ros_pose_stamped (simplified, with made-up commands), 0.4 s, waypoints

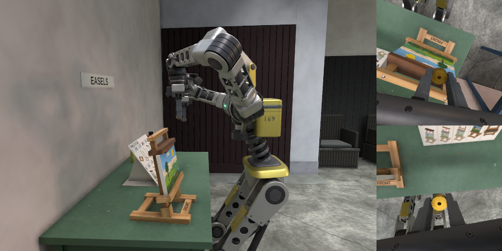R 316 -167 1044, 1 -1 -100, 10 -100 1, 25. L 314 180 1098, -2 -1 -100, -7 100 -1, 25. Base. Camera 243 1157 1198, 4 -99 -14, -100 -4 -1
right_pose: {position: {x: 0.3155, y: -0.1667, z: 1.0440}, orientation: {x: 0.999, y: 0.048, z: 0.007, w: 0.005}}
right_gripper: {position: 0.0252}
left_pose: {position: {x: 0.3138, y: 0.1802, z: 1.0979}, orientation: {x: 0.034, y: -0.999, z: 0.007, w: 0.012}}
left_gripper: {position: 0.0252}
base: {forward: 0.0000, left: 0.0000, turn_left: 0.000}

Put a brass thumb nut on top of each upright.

right_pose: {position: {x: 0.3581, y: -0.1455, z: 1.0146}, orientation: {x: 0.950, y: 0.309, z: 0.042, w: 0.019}}
right_gripper: {position: 0.0004}
left_pose: {position: {x: 0.3620, y: 0.2278, z: 1.0849}, orientation: {x: 0.257, y: -0.965, z: 0.001, w: 0.051}}
left_gripper: {position: 0.0000}
